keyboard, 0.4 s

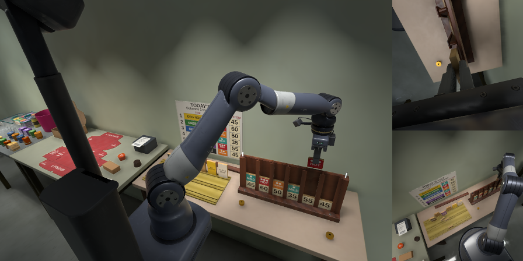R 409 512 646, 1 100 -1, 48 1 88, 10. Base. Camera 764, -5 46 89, 99 11 0

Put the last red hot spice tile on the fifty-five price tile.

> a1 f22 x1
